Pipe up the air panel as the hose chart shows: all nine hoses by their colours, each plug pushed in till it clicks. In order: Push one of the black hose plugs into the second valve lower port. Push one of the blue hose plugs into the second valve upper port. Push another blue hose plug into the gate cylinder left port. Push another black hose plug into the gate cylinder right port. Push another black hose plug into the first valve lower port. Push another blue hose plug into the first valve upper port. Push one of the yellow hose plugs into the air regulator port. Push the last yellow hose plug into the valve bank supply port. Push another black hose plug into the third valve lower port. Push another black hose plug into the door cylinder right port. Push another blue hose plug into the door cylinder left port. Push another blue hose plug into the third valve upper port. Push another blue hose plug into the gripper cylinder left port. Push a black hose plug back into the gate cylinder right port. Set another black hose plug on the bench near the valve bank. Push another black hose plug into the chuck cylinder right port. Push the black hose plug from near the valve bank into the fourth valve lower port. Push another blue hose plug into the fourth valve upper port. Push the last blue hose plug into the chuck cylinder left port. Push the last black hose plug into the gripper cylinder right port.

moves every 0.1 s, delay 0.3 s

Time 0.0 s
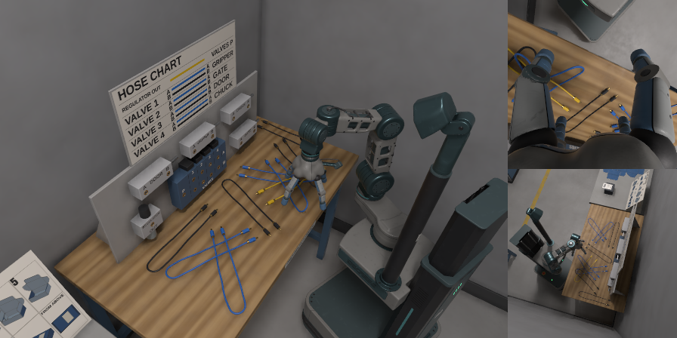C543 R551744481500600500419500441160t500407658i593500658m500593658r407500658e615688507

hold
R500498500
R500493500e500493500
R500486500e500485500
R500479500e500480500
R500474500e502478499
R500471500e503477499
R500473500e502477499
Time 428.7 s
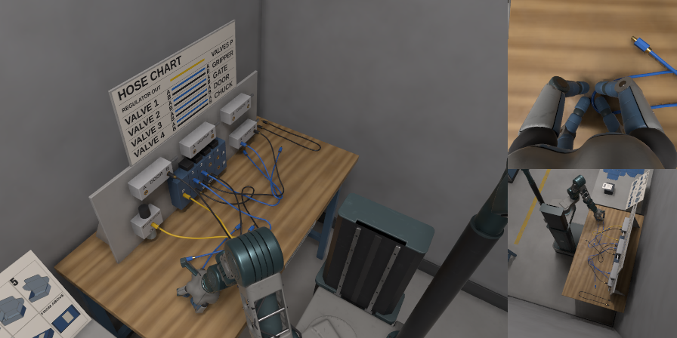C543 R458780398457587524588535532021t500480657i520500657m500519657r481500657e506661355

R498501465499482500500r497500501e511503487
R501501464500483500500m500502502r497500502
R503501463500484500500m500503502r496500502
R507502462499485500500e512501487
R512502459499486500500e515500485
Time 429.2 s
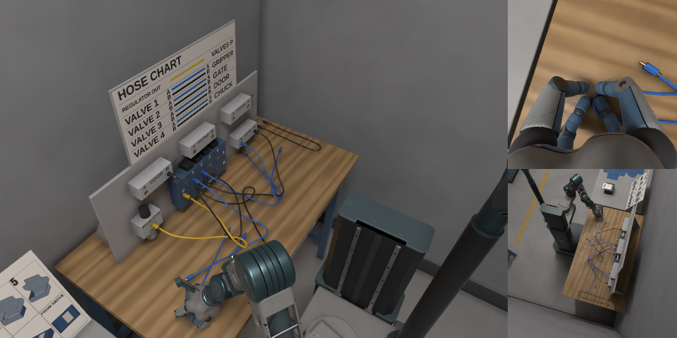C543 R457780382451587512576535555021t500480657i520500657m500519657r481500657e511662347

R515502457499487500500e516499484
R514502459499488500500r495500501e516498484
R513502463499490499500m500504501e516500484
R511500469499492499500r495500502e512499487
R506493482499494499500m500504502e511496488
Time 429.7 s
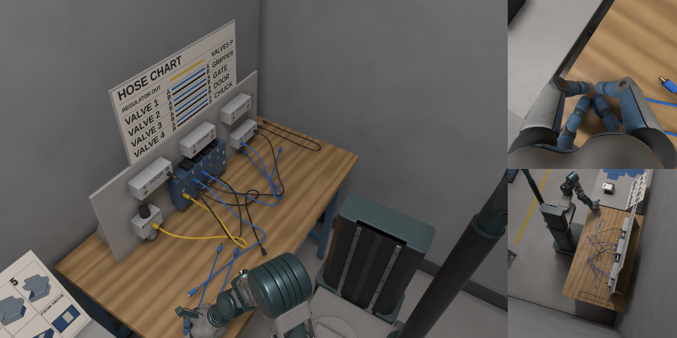C543 R463780360449586499558535574021t500480657i520500657m500519657r481500657e519661338

R500484497t500493500i507500500m500510501r490500501
R497473510499497500500t500492501i509500500m500508500
R496466517499495500500i507500500m500505499r496500499
R496468519500494500500t500497500m500501499
R497474515500495500500m500499499
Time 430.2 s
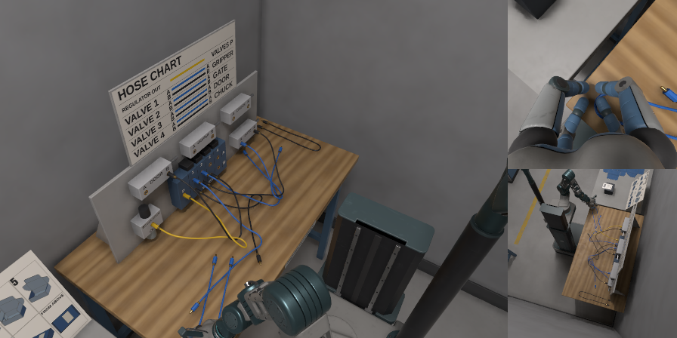C543 R465775352451587494551535578031t500476657i523500657m500526659r473500659e526658331

R498485509500497500500
hold
hold
hold
B501500500
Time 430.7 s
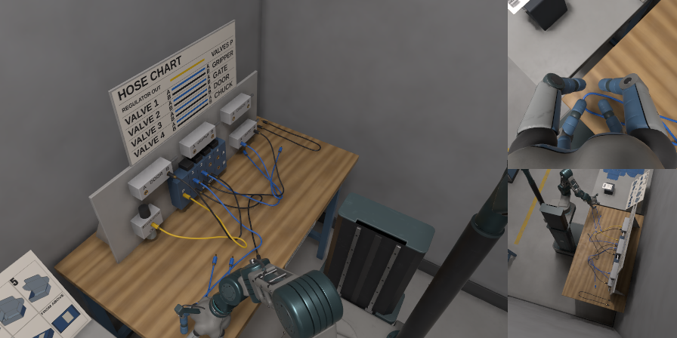C543 R464763360451587490545535582038t500471657i528500658m500529657r471500658e528656329

B509500500
B523500500
B537500500
B547500501
B553500501
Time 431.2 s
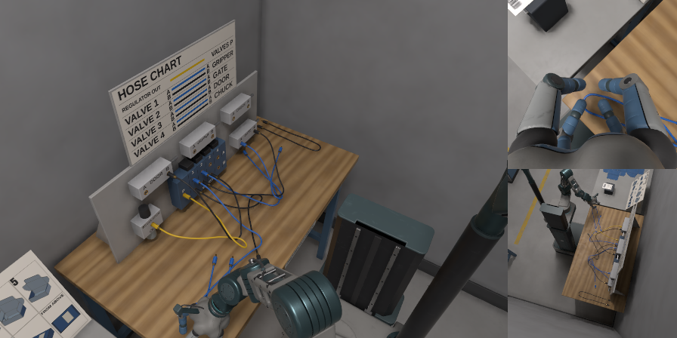C543 R462763356451587490545535582038t500471657i528500658m500528657r471500658e525656325

B553500501
B547500501
B537500500
B522500500
hold
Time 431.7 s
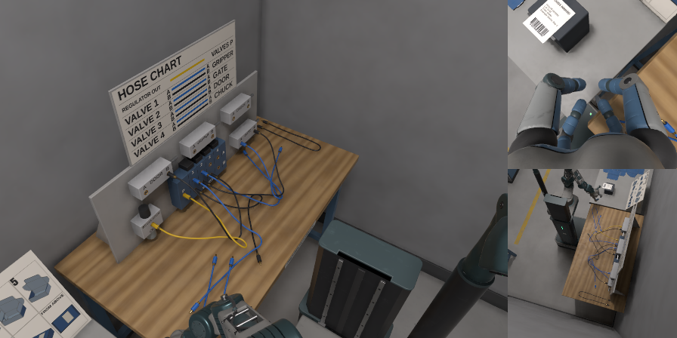C543 R445763331451587490545535582038t500471657i528500658m500528657r471500658e510656302

hold
hold
hold
hold
hold
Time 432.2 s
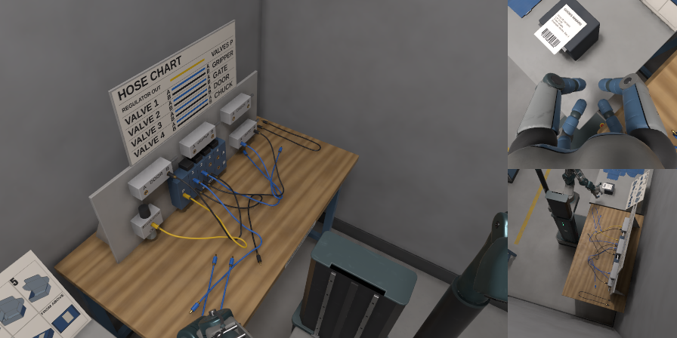C543 R443763328451587490545535582038t500471657i528500658m500528657r471500658e507656297

R499493502500503501500
R497485505500506501500
R496475510500511502500
R494467515500515503500
R494465519499517503500
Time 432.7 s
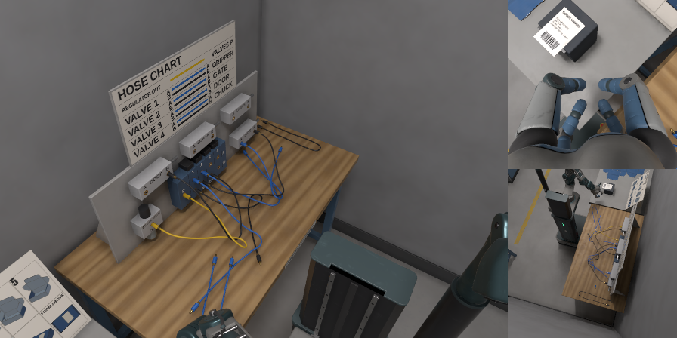C543 R443758330450586493550536579038t500471657i528500658m500528657r471500658e508656295

R495470524499518503500e501496484
R498481531500518503500
R500491538501518503500
R504497542501518503500
R505500544501518503500
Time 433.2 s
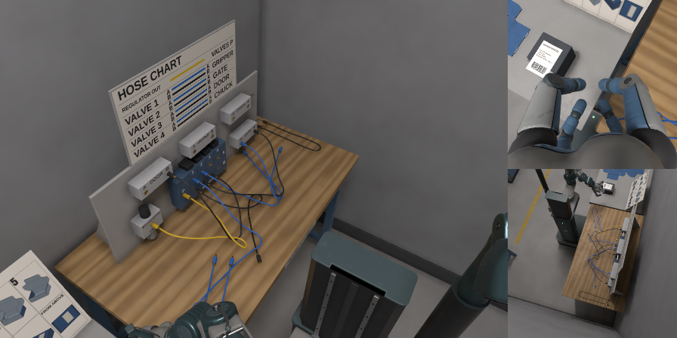C543 R441744344445583510570539559038t500471657i528500658m500528657r471500658e510653287

R505500545502518503500e486500513
R506500545502518503500
R508500546502518503500
R510500546502518503500
R511500545502518502500
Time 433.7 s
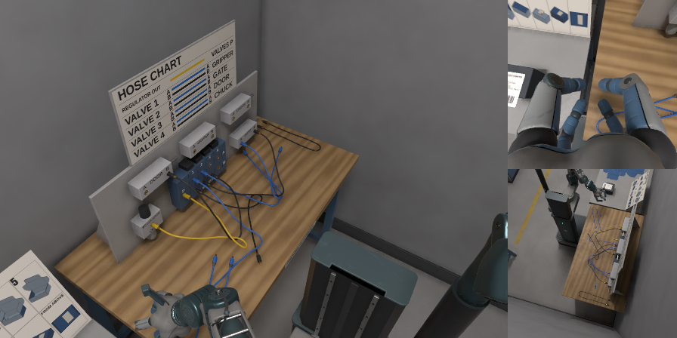C543 R444743368448580530584543534038t500471657i528500658m500528657r471500658e504654294

R510500544503518502500
R511500544503519502500
R513500544503519502500
R514500543503518502500
R514500542503518502500
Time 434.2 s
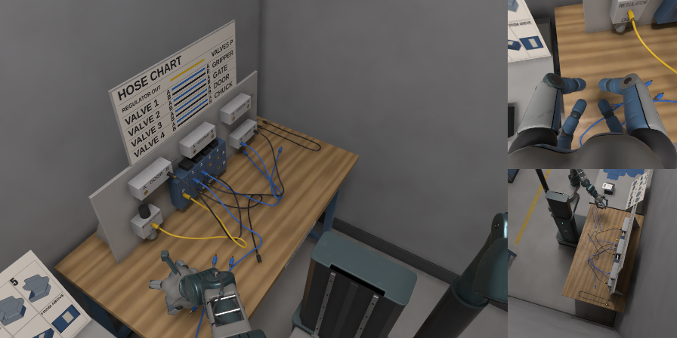C543 R450743393458576549589546505038t500471657i528500658m500528657r471500658e499655304

R516500541503518502500
R517500540504518501500
R517500540504518501500
R516502538504518501500
R516510532504519501500
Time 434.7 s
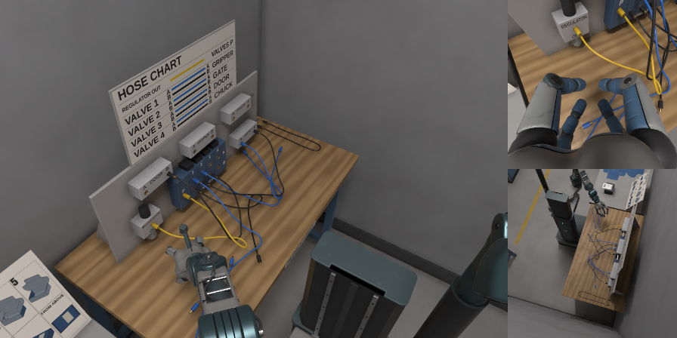C543 R459743416475572564585549479038t500471657i528500658m500528657r471500658e494657315

R516519525503519500500
R514529516503518500500
R513537511504518500500
R511540508504516499500
R509538507503513499500e482526521
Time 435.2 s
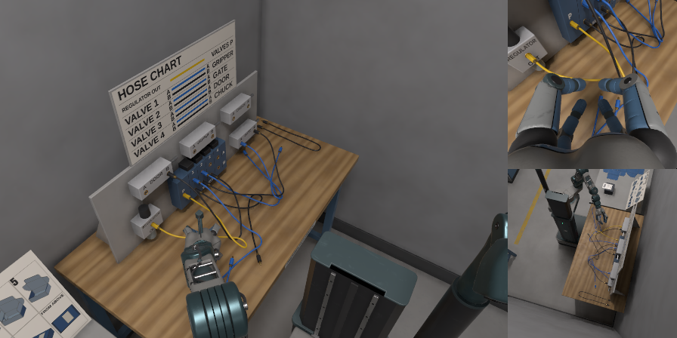C543 R468753431497568573572552454038t500471657i528500658m500528657r471500658e487662328

R507530506502508500500
R504520504501504500500
R502510502
hold
hold
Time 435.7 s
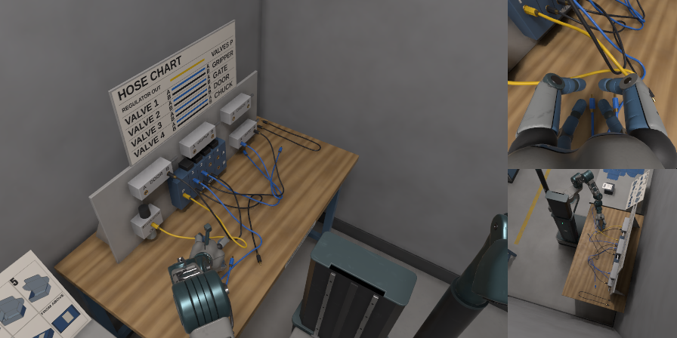C543 R473768434510566575564554444038t500471657i528500658m500528657r471500658e479673339

hold
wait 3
R499500499
hold
hold
hold
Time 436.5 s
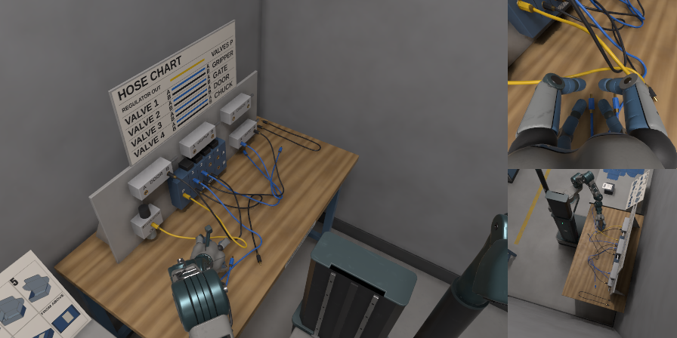C543 R473769434510566575564553444038t500471657i528500658m500528657r471500658e479673340

R500508500500499500500
R499516499
R499520499500498500500
R499519499
R500516499
